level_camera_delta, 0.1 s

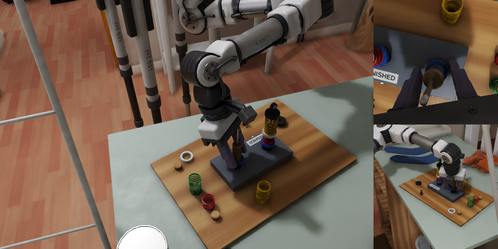R 69 560 453, 30 93 -21, -55 -1 -84, 41. Base. Camera 624, -5 71 71, 100 8 0

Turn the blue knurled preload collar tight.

R501500499500452500500 B500500500
